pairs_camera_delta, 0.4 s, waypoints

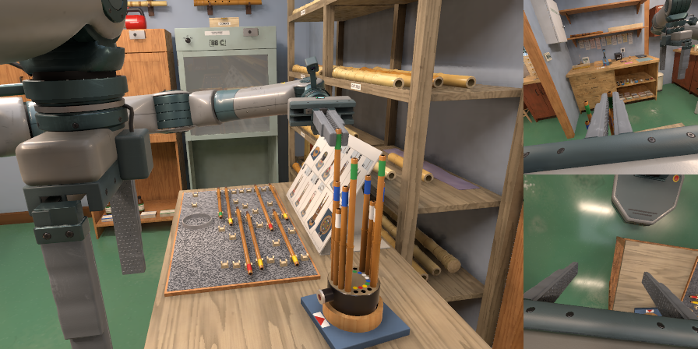R -133 118 331, 3 95 31, -14 -31 94, 128. L 128 -63 606, 6 47 -88, -100 4 -4, 9. Base. Camera 489, -3 -95 -31

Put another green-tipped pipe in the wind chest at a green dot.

L: position x=+2 y=+13 z=+4 grip=-9 | base forward=+0 left=+0 turn_left=+0.0
